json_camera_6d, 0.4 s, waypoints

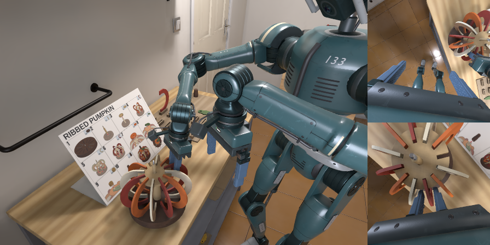R -33 153 822, -12 87 47, -48 -47 74, 24. L 96 99 569, 1 84 54, -41 -49 77, 110. Base. Camera 719, -1 -84 -54
{"right": {"position": [-0.033, 0.153, 0.822], "rotation": [-0.868, 0.138, -0.477, -0.481, -0.470, 0.740], "gripper": 0.024}, "left": {"position": [0.096, 0.099, 0.569], "rotation": [-0.913, 0.229, -0.339, -0.408, -0.493, 0.768], "gripper": 0.110}, "base": [0.000, 0.000, 0.000]}

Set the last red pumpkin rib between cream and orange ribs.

{"right": {"position": [-0.034, 0.067, 0.767], "rotation": [-0.868, 0.138, -0.478, -0.481, -0.477, 0.736], "gripper": 0.024}, "left": {"position": [0.096, 0.099, 0.569], "rotation": [-0.913, 0.229, -0.339, -0.408, -0.493, 0.768], "gripper": 0.110}, "base": [0.000, 0.000, 0.000]}
